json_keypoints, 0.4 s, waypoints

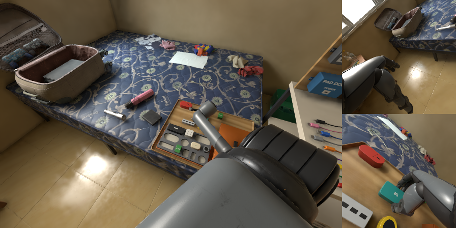R 416 -562 28, -1 0 -100, 49 -87 0, 41, tips 16 18 123, 26 75 125, 6 76 124, -13 40 64. L 419 439 334, 0 0 -100, -100 0 0, 96, tips 17 13 122, 29 -106 123, 6 -107 125, -18 -107 121. Base. Head -38 50. Camera 111 -48 723, 51 -40 -77, -62 -79 0
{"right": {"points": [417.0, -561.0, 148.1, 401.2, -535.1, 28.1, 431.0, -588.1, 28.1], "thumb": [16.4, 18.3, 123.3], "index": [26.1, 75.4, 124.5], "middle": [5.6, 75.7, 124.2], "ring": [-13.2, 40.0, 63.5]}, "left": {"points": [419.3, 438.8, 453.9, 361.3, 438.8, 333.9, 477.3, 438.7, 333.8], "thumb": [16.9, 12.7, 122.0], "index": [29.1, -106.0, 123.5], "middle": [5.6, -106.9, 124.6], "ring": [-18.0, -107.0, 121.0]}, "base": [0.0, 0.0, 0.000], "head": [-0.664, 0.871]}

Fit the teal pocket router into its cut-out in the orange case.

{"right": {"points": [404.3, -548.0, 201.6, 392.7, -528.7, 81.5, 415.2, -568.7, 81.7], "thumb": [18.6, 36.9, 120.5], "index": [25.1, 64.5, 123.6], "middle": [5.6, 65.8, 122.3], "ring": [-13.2, 40.1, 59.5]}, "left": {"points": [419.1, 439.0, 453.6, 361.1, 439.0, 333.6, 477.1, 439.0, 333.6]}, "head": [-0.663, 0.871]}
